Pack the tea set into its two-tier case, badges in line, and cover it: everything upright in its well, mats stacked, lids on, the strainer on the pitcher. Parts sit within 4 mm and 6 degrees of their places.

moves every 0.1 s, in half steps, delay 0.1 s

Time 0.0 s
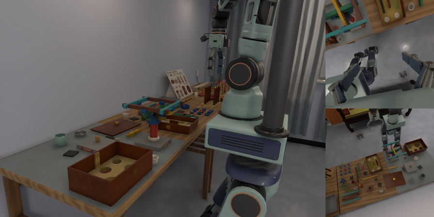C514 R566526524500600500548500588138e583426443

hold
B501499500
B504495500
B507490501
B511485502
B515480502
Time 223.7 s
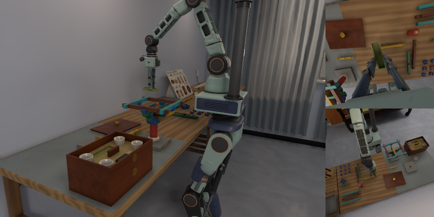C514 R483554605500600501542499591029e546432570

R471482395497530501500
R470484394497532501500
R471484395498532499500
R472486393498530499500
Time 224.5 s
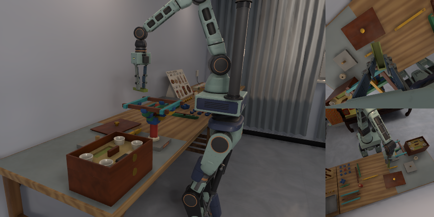C514 R471547558500600501578499563029e546431556

R475492392498530499500
R475492392498530499500
R476494390500532500500
R479496389499532502500
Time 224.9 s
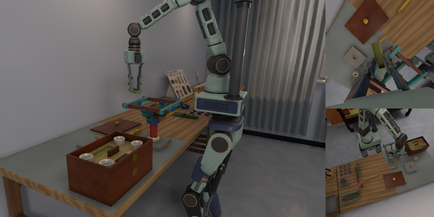C514 R466546537501600500589499546029e541434549

R479498389499530502500
R478498391497530501500
R479500389497532501500
R479502389499532502500
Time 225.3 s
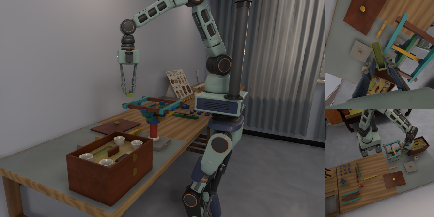C514 R462545513501600500597499524029e535438539

R481504393500530500500
R480508390498530499500
R480512390499530502500
R480516390499530502500
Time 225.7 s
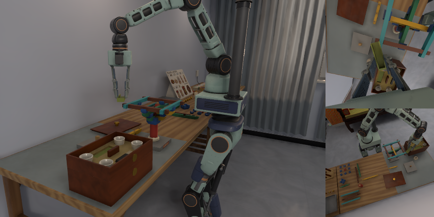C514 R457547486501600500600499498029e528446527

R481518393499530502500
R480524395497530501500
R483532394497530501500
R483542398499528502500
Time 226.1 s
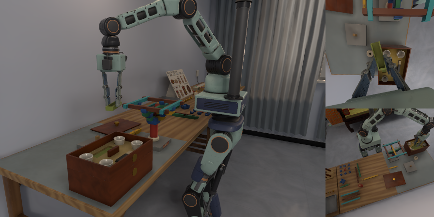C514 R453552463501600500597499476029e522460513

R483550403499528502500
R485566412499524502500
R486580429499520502500
R491582455497512501500
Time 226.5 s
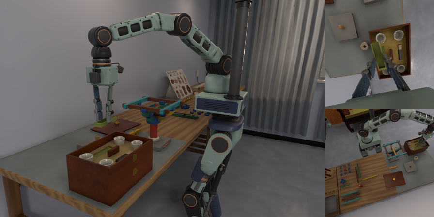C514 R451564446501600501592499461029e516481500

R495578478497506501500
R496562494
R498544499
R499522502
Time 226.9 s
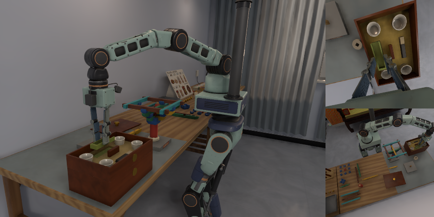C514 R450580441500600500590499456029e515490498

R499506502
hold
hold
R500506500496500505500
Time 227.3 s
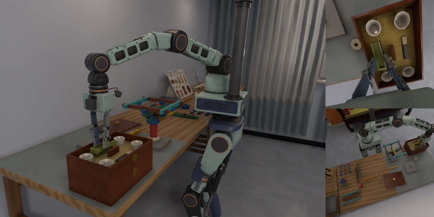C514 R450581442500600499590499456029e515490498

R503512499490500506500
R504512500
R502512501
R500510500
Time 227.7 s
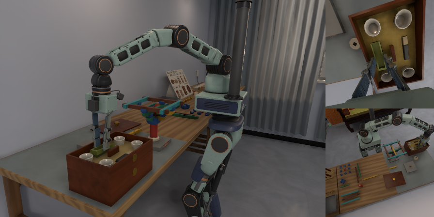C514 R450583442497600495590500457029e516485499

R501504503
R501502503503500499500
R500506500505500498500
R499510497508500497500
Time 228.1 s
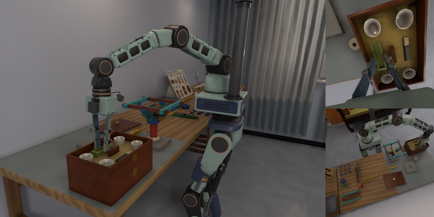C514 R450584442498600496590500457029e515487498

R499512497506500496500
hold
hold
hold
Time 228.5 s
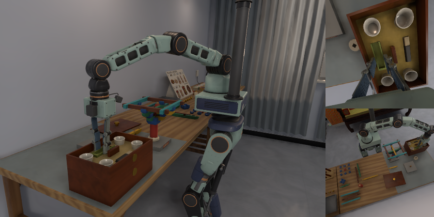C514 R450586441500600500590500457029e515492497

R500502500500500500510
R500502500500500500505
hold
hold
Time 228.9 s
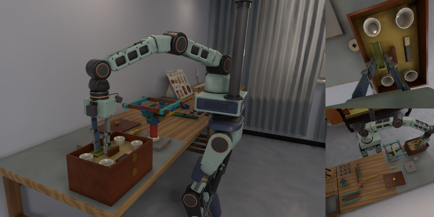C514 R450586441500600500590500457034e515492497

R500486500
R500464500
R499446502
R499440506500498500500
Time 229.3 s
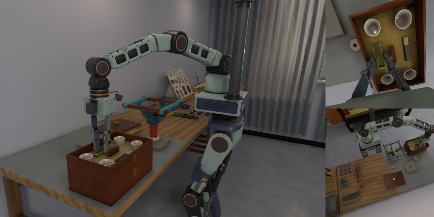C514 R450581441500600500590500456034e515488498

R494450522500494500500
R486472547500488500500
R478492572501482498500
R473502591501476498500
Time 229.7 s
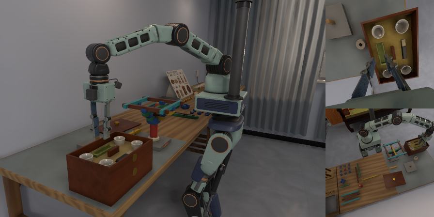C514 R448572451500600500593500464034e515480503

R472510602500474500505
R473512605500474500500
R472516607502472501508
R474518603502472501500
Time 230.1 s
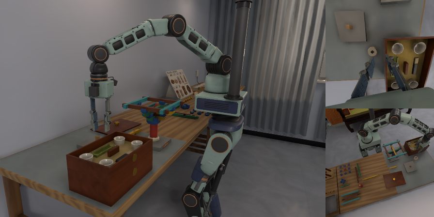C514 R441575473500600500599500484043e512471514

R477518607500474500504
R479518606501474498500
R480520604501474498503
R482522605500472500500
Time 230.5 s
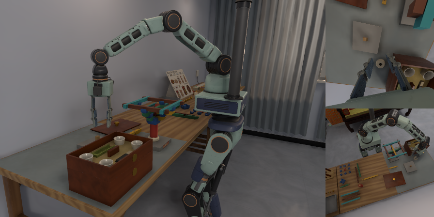C514 R437579493500600500600500502049e508468526

R484520606500472500504
R487520607502474501500
R490524607502474501504
R493524606500472500500
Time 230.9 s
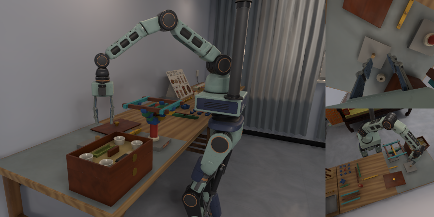C514 R434583517500600500598500522056e505466539

R495524605500472500500
R497524610500474500500
R498524608500474500500
R501524607500472500500
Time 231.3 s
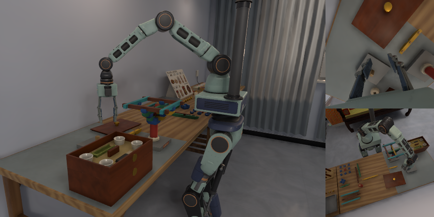C514 R433589540500600500591500541058e503466552

R504526606502472501500
R504524606502474501500
R503522597500476500500e496514567
R503520589500478500500e497516561
